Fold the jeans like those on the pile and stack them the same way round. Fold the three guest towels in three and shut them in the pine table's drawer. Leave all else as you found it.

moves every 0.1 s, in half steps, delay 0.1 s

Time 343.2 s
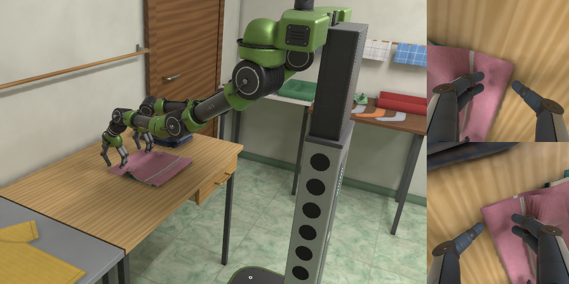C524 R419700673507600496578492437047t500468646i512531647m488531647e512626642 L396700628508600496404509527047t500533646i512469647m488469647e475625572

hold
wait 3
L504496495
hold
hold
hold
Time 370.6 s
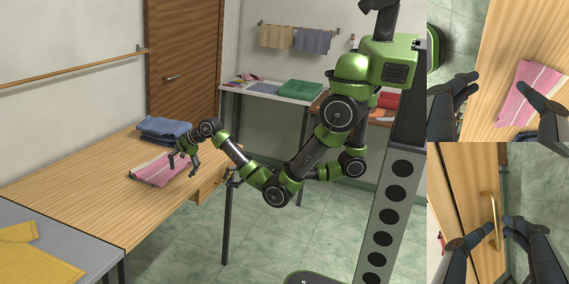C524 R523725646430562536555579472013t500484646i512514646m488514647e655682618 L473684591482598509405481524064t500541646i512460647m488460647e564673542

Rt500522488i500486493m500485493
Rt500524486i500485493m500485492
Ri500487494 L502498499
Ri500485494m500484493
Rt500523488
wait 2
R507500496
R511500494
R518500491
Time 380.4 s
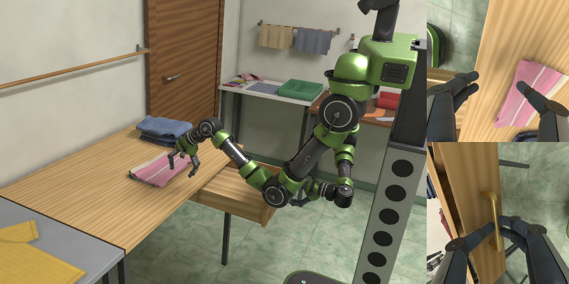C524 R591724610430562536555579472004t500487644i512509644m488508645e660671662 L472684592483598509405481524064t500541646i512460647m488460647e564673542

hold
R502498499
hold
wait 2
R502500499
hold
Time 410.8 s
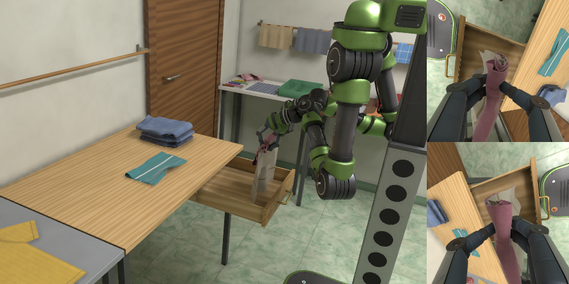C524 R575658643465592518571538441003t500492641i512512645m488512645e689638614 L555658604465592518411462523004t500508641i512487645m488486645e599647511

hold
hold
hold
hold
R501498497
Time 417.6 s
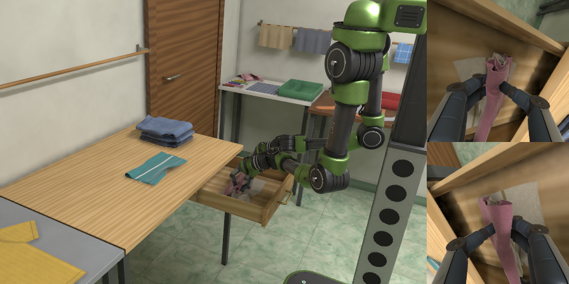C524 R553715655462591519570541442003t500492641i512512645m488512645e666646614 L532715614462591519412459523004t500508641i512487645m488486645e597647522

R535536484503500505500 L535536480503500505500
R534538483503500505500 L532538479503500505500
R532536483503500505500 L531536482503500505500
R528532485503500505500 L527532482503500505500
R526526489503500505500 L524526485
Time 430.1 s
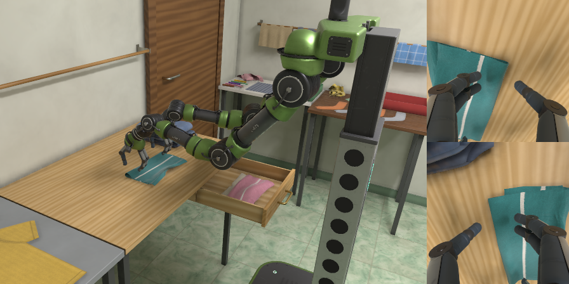C524 R440694661489599505583512446057t500463646i512536647m488536647e547640640 L418694617489599505404488527057t500538646i512464646m488464647e515650565

R508514494490502480500 L511512499490500480500
R507514496491502482500 L508514498491500482500
R507516496492502484500 L508516498492500484500
R505520497494500488500 L507518496494500488500
R505520497495500491500 L505520497495500491500
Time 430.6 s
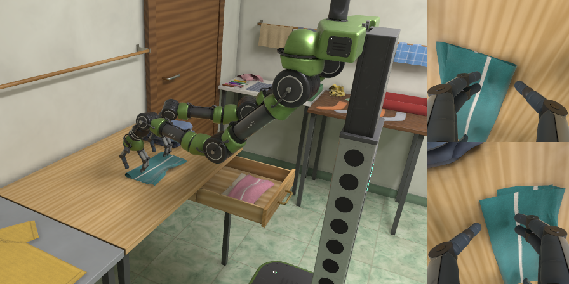C524 R441697660502600499583497444057t500462646i512537647m488537647e541633641 L420697617502600499404503527058t500538646i512463646m488463647e510645568

R506516499496500493500 L504518498497500495500
R506512499 L504514500498500496500
hold
L503502501499500498500
hold
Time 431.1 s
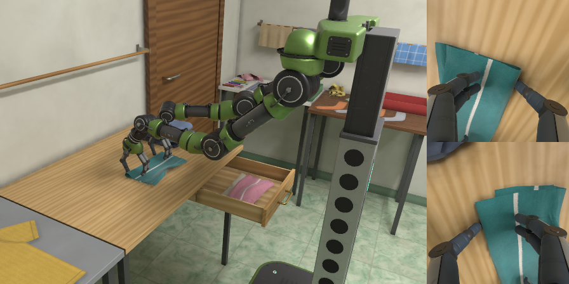C524 R442701660507600497583492444057t500462646i512537647m488537647e537627642 L420701617507600496404508527058t500538646i512463646m488463647e508643569

R504498500
hold
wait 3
R507496501
hold
hold
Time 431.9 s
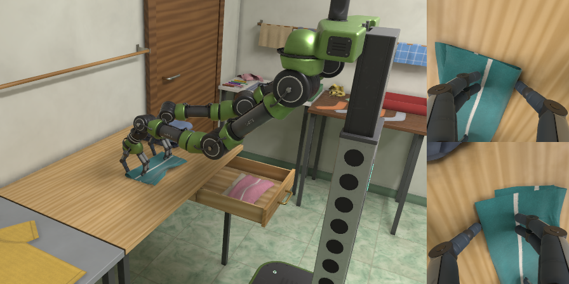C524 R442701660507600497583492444057t500462646i512537647m488537647e537628642 L420701617508600496404508527058t500538646i512463646m488463647e508642569

hold
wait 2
R504500500 L504500498
R504502500 L504504498
R504504500 L504506498
R504506500 L504506500
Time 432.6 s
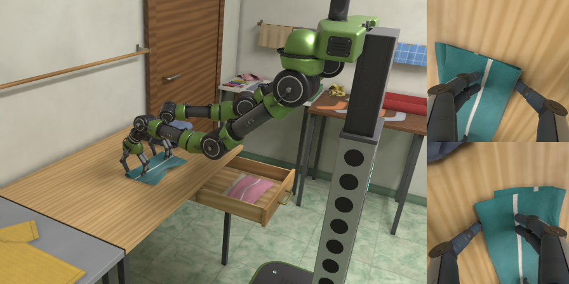C524 R442701660507600497583492444057t500462646i512537647m488537647e538628642 L420701617508600496404508527058t500538646i512463646m488463647e508642569

R504506500 L504508500
R506508499t500501500i500499500m500499500
R508506498499500498500t500506499i500496499m500496499 L506508499t500493499i500505500m500505499
R509506495498500496500t500513498i500490499m500490499 L508508498498500496500t500486498i500510499m500511499
R511506495t500522495i500484497m500484497 L510506497t500477494i500517497m500517497
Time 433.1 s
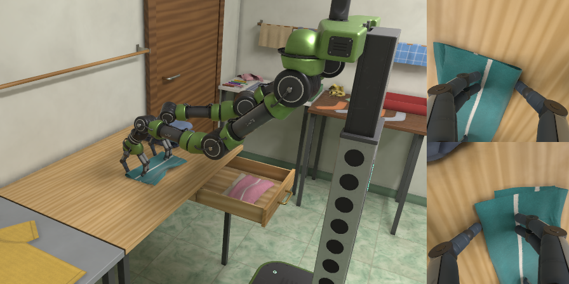C524 R442702660507600497583493444056t500463645i512536647m488536647e537628642 L420702617507600497404507527056t500537645i512464646m488464646e508643569

R512504494497500495500t500523493i500482496m500482496 L512506496497500495500t500475493i500519496m500519496
R512502494t500518495i500484497m500485497 L512502496t500484496m500514497
R512498496498500496500t500492504i500504502m500504502 L510500497498500496500t500496501i500506500m500506500
R512500496498500496500t500485507i500510504m500510504 L510500497498500496500t500505504i500500502m500499502
R512502496t500488505i500508503m500508503 L510502497498500496500t500506504
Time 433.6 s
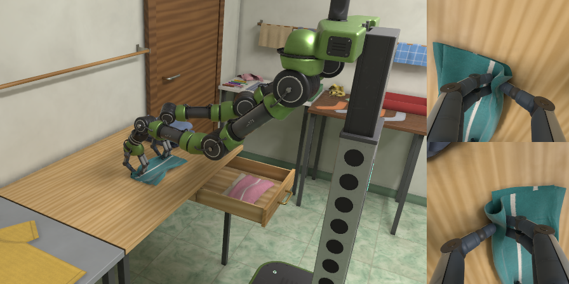C524 R443703659509599496582490444013t500487640i512516644m488517644e538628642 L422703616509599495404510527010t500512640i512484643m488485643e508643569

R512506496498500496500t500492503 L512504498498500496500t500506503i500496502m500496502
R512508496498500496500t500496502i500497500m500497500 L511508499t500506503i500496502m500496502
R512508496t500502500i500496499m500496499 L510508497498500496500t500506503i500496502m500496502
R513508495497500495500t500510497i500491497m500491497 L512510496t500505502
R512508494t500519493i500485495m500485495 L512508496497500495500t500497500i500504499m500505499
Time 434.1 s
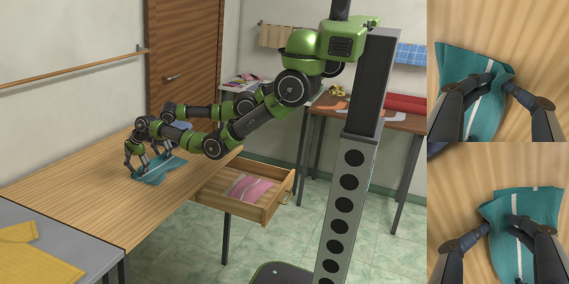C524 R444702658510599495582489444028t500478644i512523646m488523646e538628642 L423702616510599495404511527021t500518644i512480646m488480646e508643569

R512506494497500495500t500520492i500485495m500485495 L514508497t500488496i500511496m500512496
R511502495498500496500t500517492i500485495m500485495 L514508497497500495500t500479491i500518493m500519493
R511500495498500496500t500515494i500487496m500487496 L514506497497500495500t500478490i500518493m500518493
R511500495498500496500t500513494i500487496 L512502496i500515495m500515495
R511502495t500514493m500488496 L512502496498500496500t500485493i500514495m500512496
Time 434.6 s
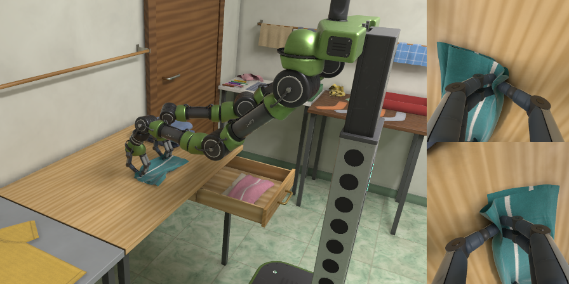C524 R446703657513599493582485444000t500494639i512511643m488510642e538629642 L425703615513599493405514526000t500507640i512489643m488492642e509643569

R512504496498500496500t500515492i500486494m500487495 L512504496498500496500i500514495m500512496
R513504495i500486494 L512506496498500496500t500484492i500515494m500513495
R512504496498500496500m500487495 L510506497498500496500
R510504497 L510506497t500483491m500513494
hold
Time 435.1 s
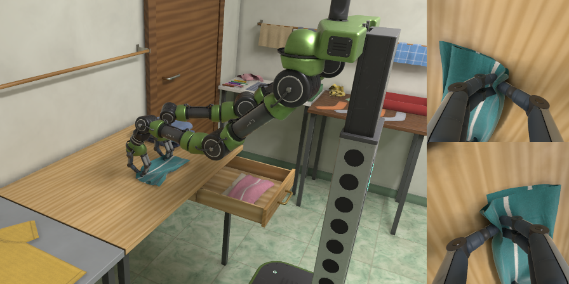C524 R447703656515599492582483445000t500494640i512510643m488510643e538629642 L426703615515599492405516526000t500507641i512491644m488493643e509643570

Rm500487495
R506506499t500516492
Ri500485494
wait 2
R508498498 L504500498
R508490498m500486495 L505492497
R508480498m500486494 L505480497
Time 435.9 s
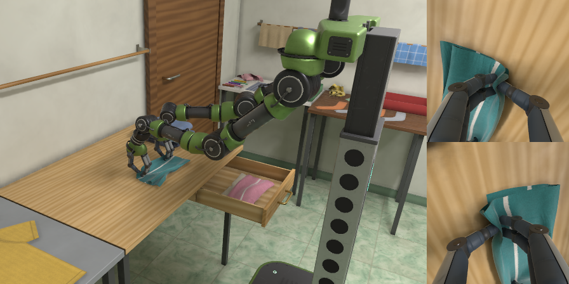C524 R448703656516598492581482445000t500494640i512510644m488510644e538629642 L427703615516598492405517526000t500507641i512491644m488493643e509643570

R506470499501500502500t500517491 L504470495i500515493
R508462498502502504500i500484493m500485493 L506462495501500502500t500483491
R512460496 L508462494m500514494
R513460495 L512462494502500504500
R515464494503502501500 L512464494t500483491
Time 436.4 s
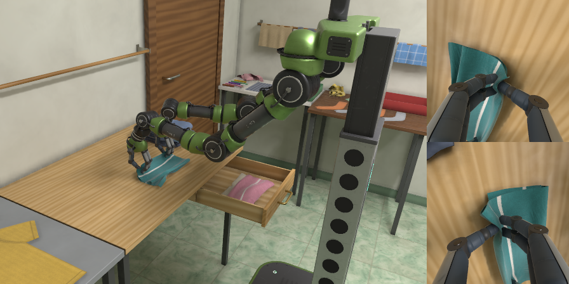C524 R449697656515599492581484444000t500494641i512510644m488510644e541633641 L427697614515599492405517526000t500506641i512492644m488493643e510645569

R515468494 L512468494
R515474494501502502500 L511474495i500515493
L509482495
hold
R504494500
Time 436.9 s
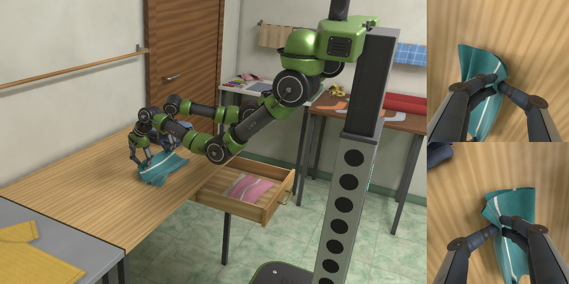C524 R451692655514599493581485443000t500494641i512510644m488510644e544637640 L429692613514599493405515526000t500506641i512492644m488493644e512646568

hold
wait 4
R501500502
hold
hold
hold
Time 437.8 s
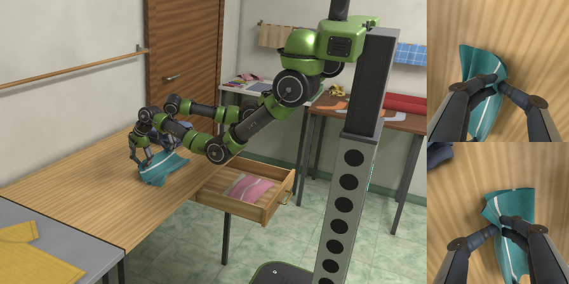C524 R451692655514599493581485443000t500494641i512510644m488510644e544637640 L429692613514599493405516526000t500506641i512492644m488493644e512646568

R502498499
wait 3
R506492499 L504492498501500502500
R508484498 L507484496
R512472494501502502500 L512472494
R516462492 L517462494
R521454489 L520456492
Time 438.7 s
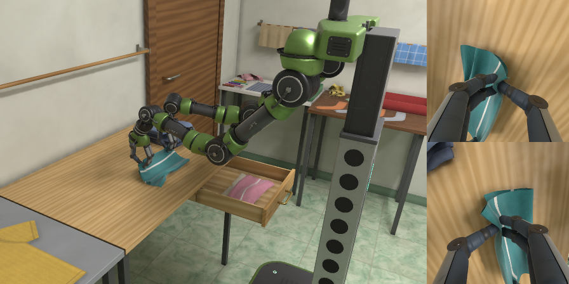C524 R451690654513599493581485443000t500494641i512510644m488510644e544637640 L430690613513599493405515527000t500506641i512492644m488493644e512647567

R524450490502502499500 L522452491
R524450490502504499500 L524450490
R524450490 L524450490
R525450492 L524450490500498500500
R527450491500504500500 L527450491
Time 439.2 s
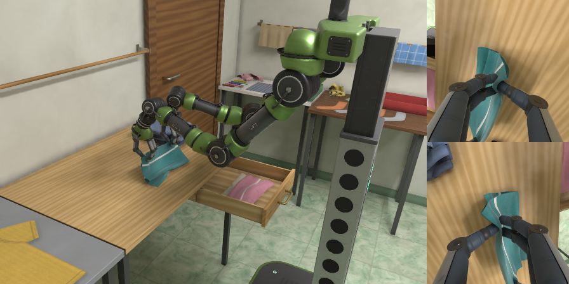C524 R455681652513599494579486441000t500494641i512510644m488510644e547640639 L434681611513599493405514527000t500506641i512492644m488493644e514649566

R532454492 L531454491500496500500
R537460494500504500500 L537460494
R544470498 L544468498498496501500
R546478501501504497500 L547476503498496501500
R540484504 L541484506
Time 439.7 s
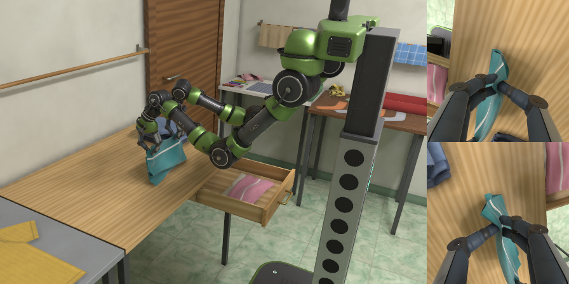C524 R461673651513599494578486439000t500494641i512510644m488510644e550643638 L440673609513599494404514525000t500506641i512492644m488493644e516650566

R532490506 L531492504
R521494505500502500500 L520496503
hold
hold
hold
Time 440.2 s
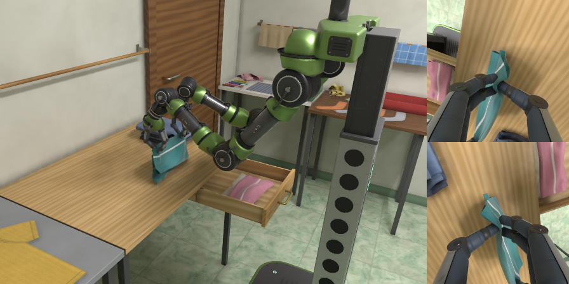C524 R467671652513599494577486438000t500494641i512510644m488510644e553646638 L445671610513599493404514523000t500506641i512492644m488493644e519652566

hold
hold
B497499500
B487497500
B472494500
B458491501
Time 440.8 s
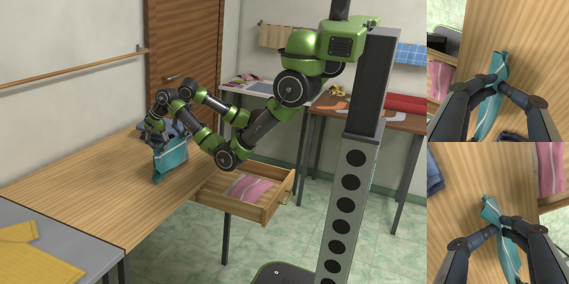C524 R469672651514599493577485438000t500494641i512510644m488510644e555646638 L448672609513599493404515523000t500506641i512492644m488493644e521652566

B449489501
B443487501
B442487500
B445488500
B452490500
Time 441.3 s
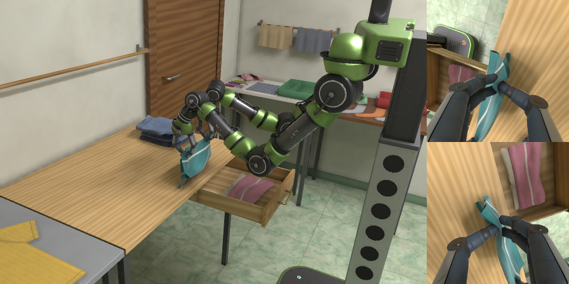C524 R500670643513599494577486438000t500494641i512510644m488510644e582646630 L478671601513599493404514523000t500506641i512492644m488493644e549652558

B462492501
B476494501
B490497500
hold
R496504502
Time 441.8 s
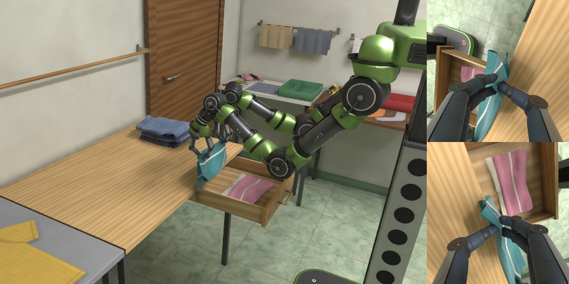C524 R514670639513599494577486438000t500494641i512510644m488510644e599646626 L493671597512599493404514523000t500506641i512492644m488493644e566652554

hold
hold
hold
hold
hold
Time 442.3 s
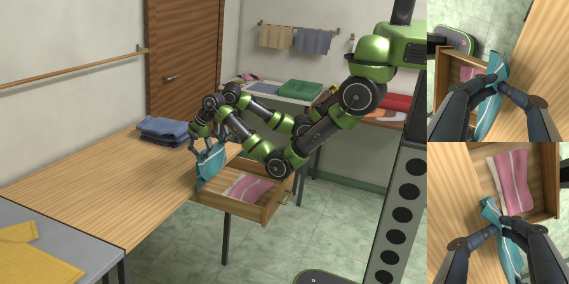C524 R513671639513599494577486438000t500494641i512510644m488510644e599646626 L492671597513599493404514523000t500506641i512492644m488493644e566652554

hold
hold
hold
hold
hold
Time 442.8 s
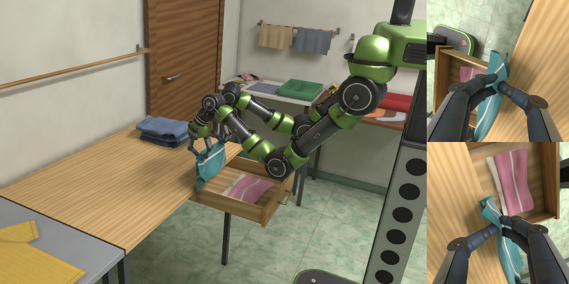C524 R513671639513599494577486438000t500494641i512510644m488510644e599646626 L492671597513599493404514523000t500506641i512492644m488493644e566652554

hold
hold
R505498502 L505498502
R509498504 L509498504
R515498508 L514498506
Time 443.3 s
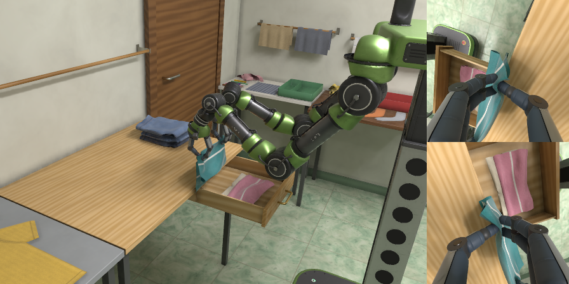C524 R513671639513599494577486438000t500494641i512510644m488510644e599646626 L492671598513599493404514523000t500506641i512492644m488493644e566652554

R521498510 L520498508
R524498512 L524498512
R530500514 L530500514
R536500518 L536500518
R542500521 L541500519500502500500
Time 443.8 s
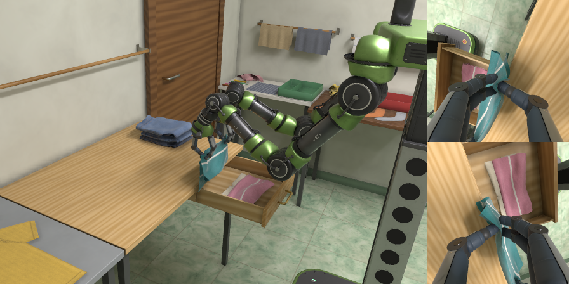C524 R517671642513599494577486438000t500494641i512510644m488510644e602648627 L496671600513599493404514523000t500506641i512492644m488493644e568653554

R548502523 L547500521
R552504523 L552502523
R557504523 L559504524
R561504523 L561504523
R563506522 L563504522
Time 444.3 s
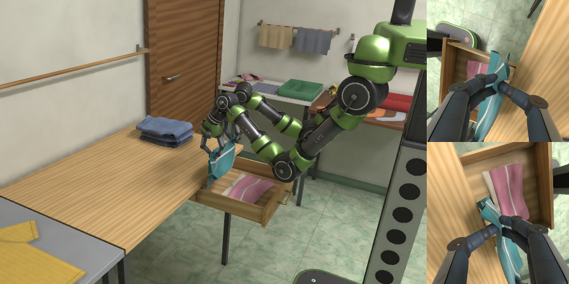C524 R527672646513599494577486438000t500494641i512510644m488510644e609653628 L505672604513599493404514524000t500506641i512492644m488493644e573655555

R564506519500500500500 L564506519502502499500
R565508518501500502500 L565508516
R565508516 L564508515
R565510514 L565510514501500502500
R565512512 L565512512
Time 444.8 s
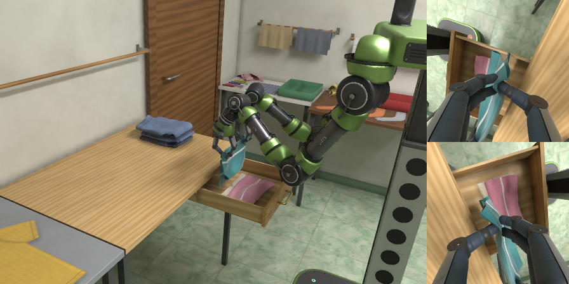C524 R539673650512599494577487438000t500494641i512510644m488510644e619659629 L518673608513599494404514525000t500506641i512492644m488493644e580659554

R564516510 L564516510
R564518508501500502500 L563518508
R564520506 L564522506
R564522501 L564522501501500502500
R561524496 L563524495
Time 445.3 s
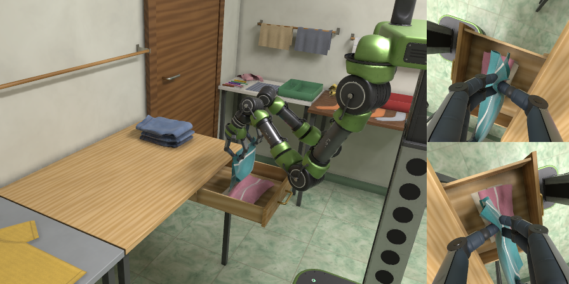C524 R552677652511599494577488438000t500494641i512510644m488510644e630664628 L530677610512599494404513525000t500506641i512492644m488493644e588662552

R560528490501500502500 L560526490
R556530487 L556530487501500502500
R554534483 L554534483
R551534481501500502500 L552536483501500502500
R546536481 L546536481
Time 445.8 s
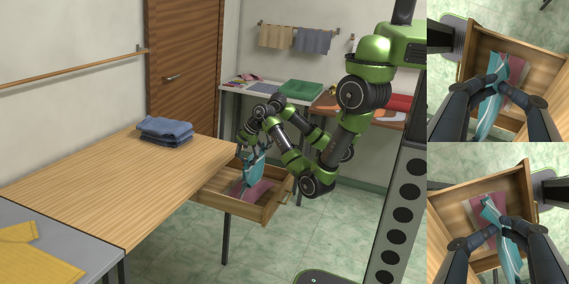C524 R563683650510599494578489438000t500494641i512510644m488510644e643668626 L542683608510599495404511525000t500506641i512492644m488493644e596666545

R541536484501500502500 L540536482501500502500
R535536484 L533536485
R528534488 L527534486
R521532489 L521532489
R516528492 L516528492
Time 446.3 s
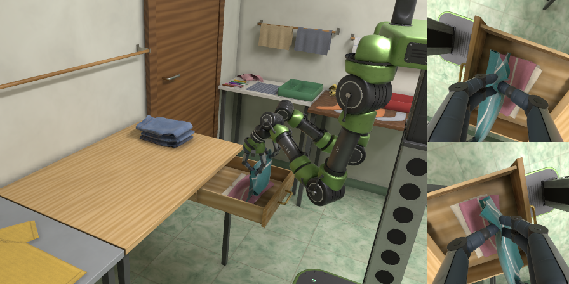C524 R570690647509599495578490438000t500494641i512510644m488510644e655669623 L549690605509599495404510525000t500506641i512492644m488493644e602668538

R512524494 L512524494
R509518495 L509518495
R507514496501500502500 L507512496
hold
L503504496
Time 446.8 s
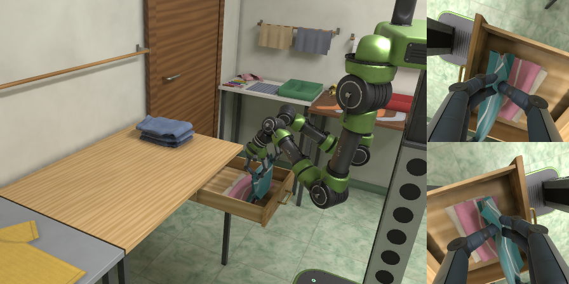C524 R572695646509599495578490438000t500494641i512510644m488510644e659670622 L551695604509599495404510525000t500506641i512492644m488493644e604669534

hold
hold
hold
L502498499501500502500
hold
hold
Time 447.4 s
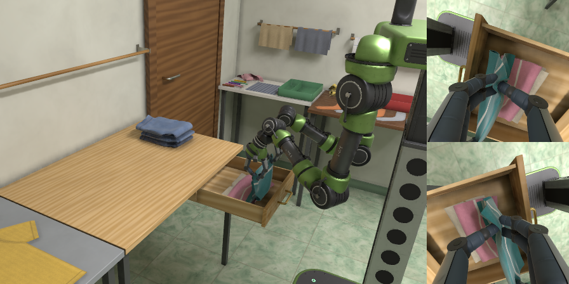C524 R572695646509600495578490438000t500494641i512510644m488510644e660670622 L551695604509599495404510525000t500506641i512492644m488493644e605669534

R504496498 L504496498
R507492496 L507492496
R510488493499500498500 L511488495
R515484490 L513484491499500498500
R519480488 L519482488
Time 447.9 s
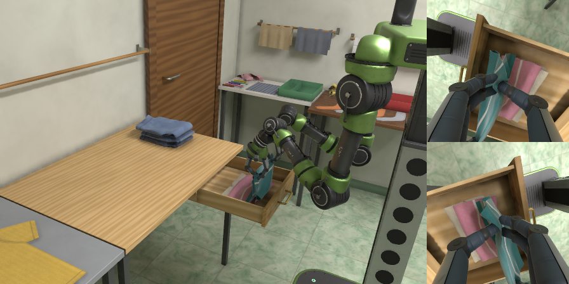C524 R573694646509599495578490438000t500494641i512510644m488510644e660670622 L552694604509600495404509525000t500506641i512492644m488493644e605669533

R523480488501500497500 L524480485
R528482485500500496500 L528482485501500497500
R532488484 L532486484
R536492482498500496500 L534492483498500496500
R536498482498500496500 L535498480498500496500
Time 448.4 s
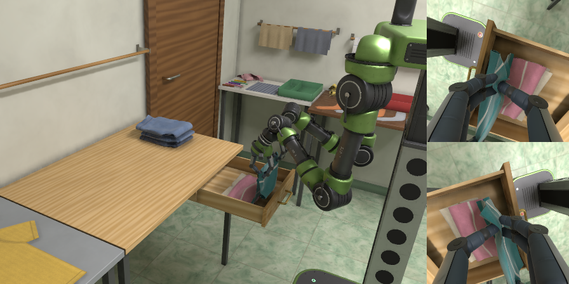C524 R578691643511599495578488438000t500494641i512510644m488510644e662670621 L556691601510599495404511525000t500506641i512492644m488493644e606669532

R535500480497500495500 L537502481497500495500
R531510482497500495500 L532510484497500495500
R524520485 L525520487
R512526494498500496500 L512526492498500496500
R500528500498500496500 L498528501498500496500
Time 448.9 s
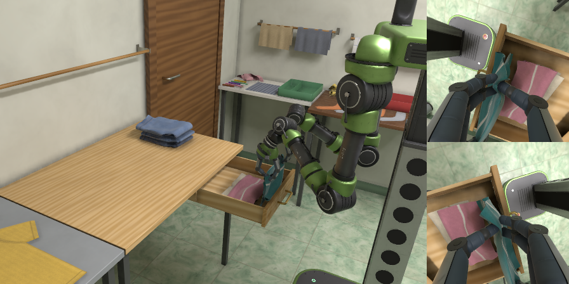C524 R584693640514599493577485438000t500494641i512510644m488510644e667670620 L563693598513599494404514525000t500506641i512492644m488493644e609670528

R486522507 L486522507
R475516513499500498500 L475516513
R470510515499500498500 L470510515499500498500
R468508516 L468508516
R466508517 L468508516
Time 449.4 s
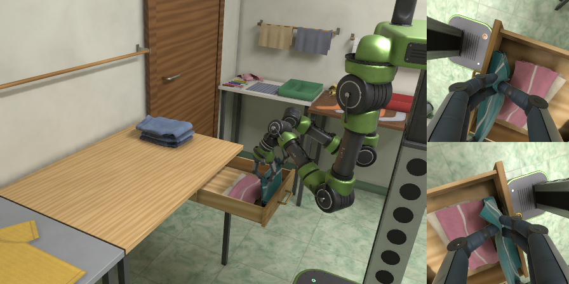C524 R580697642516598492577483438000t500494641i512510644m488510644e665670621 L559697600515599493404516524000t500506641i512492644m488493644e608669529

R468508516 L465508516
R468510516500500500500 L465510516500500500500
R468512516499500498500 L468512516499500498500
R468514516 L468512516
R468514516 L468514516
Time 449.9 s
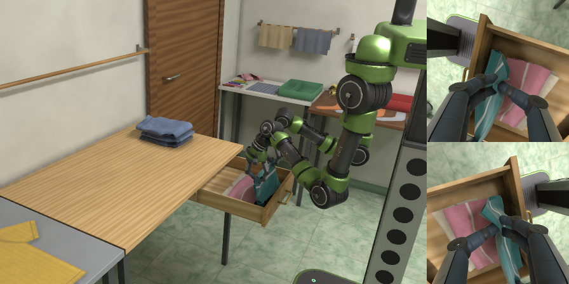C524 R574699645517598492577482438000t500494641i512510644m488510644e658670622 L552699603516598492405517524000t500506641i512492644m488493644e604669534

R470514515 L470514515
R472514515 L473514514
R475512513500500500500 L474512511500500500500
R479510511 L478510509
R484508508499500498500 L483508506
